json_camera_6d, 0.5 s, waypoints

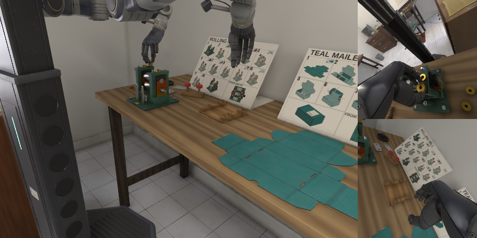R 183 -190 827, 0 91 41, 27 -39 88, 44, tips 15 17 124, 22 76 126, 4 76 126, -13 76 121, -27 78 109. L -134 -277 1172, 0 91 41, 48 -36 80, 21, tips 14 -28 125, 24 -64 125, 6 -65 125, -10 -43 56, -22 -42 51. Base. Camera 411, 0 -91 -41
{"right": {"position": [0.183, -0.190, 0.827], "rotation": [-0.962, -0.113, 0.247, 0.272, -0.394, 0.878], "gripper": 0.044, "thumb": [0.015, 0.017, 0.124], "index": [0.022, 0.076, 0.126], "middle": [0.004, 0.076, 0.126], "ring": [-0.013, 0.076, 0.121], "little": [-0.027, 0.078, 0.109]}, "left": {"position": [-0.134, -0.277, 1.172], "rotation": [-0.878, -0.198, 0.436, 0.479, -0.361, 0.800], "gripper": 0.021, "thumb": [0.014, -0.028, 0.125], "index": [0.024, -0.064, 0.125], "middle": [0.006, -0.065, 0.125], "ring": [-0.010, -0.043, 0.056], "little": [-0.022, -0.042, 0.051]}, "base": [0.000, 0.000, 0.000]}

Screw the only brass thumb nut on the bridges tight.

{"right": {"position": [0.183, -0.190, 0.827], "rotation": [-0.962, -0.113, 0.247, 0.272, -0.394, 0.878], "gripper": 0.044, "thumb": [0.015, 0.017, 0.124], "index": [0.021, 0.077, 0.126], "middle": [0.004, 0.076, 0.126], "ring": [-0.013, 0.076, 0.121], "little": [-0.027, 0.078, 0.109]}, "left": {"position": [-0.135, -0.278, 1.172], "rotation": [-0.939, 0.134, -0.318, -0.345, -0.389, 0.854], "gripper": 0.030, "thumb": [0.015, -0.024, 0.125], "index": [0.024, -0.069, 0.125], "middle": [0.006, -0.070, 0.125], "ring": [-0.010, -0.041, 0.064], "little": [-0.022, -0.039, 0.058]}, "base": [0.000, 0.000, 0.000]}
